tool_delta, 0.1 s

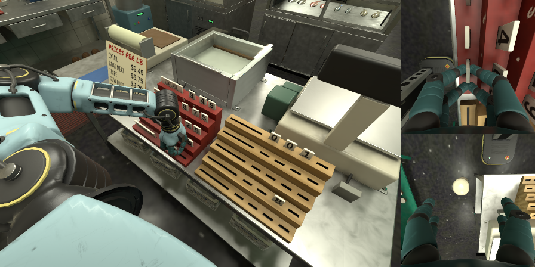R 533 258 -93, 0 100 0, -78 0 63, 112, tips 19 -66 131, 19 66 131, -19 66 131, -19 -66 131. L -92 546 385, 0 100 7, 63 -6 78, 0, tips 19 8 130, 19 -9 130, -19 -6 130, -19 5 130. Base. Head 39 50. Camera 598, 0 77 64, 100 0 0

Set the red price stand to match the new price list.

R500500500 L502500504499493500499t500489495i500520489m500517491r500483491 B500500500
